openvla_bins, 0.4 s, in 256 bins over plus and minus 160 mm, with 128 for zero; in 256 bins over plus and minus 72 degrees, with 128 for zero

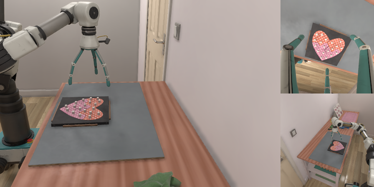R -222 -64 1011, -4 91 42, -3 42 -91, 175, tips 0 -97 199, 83 48 200, -84 48 200. Base. Camera 535, 4 -91 -42

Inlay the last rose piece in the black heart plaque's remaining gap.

done
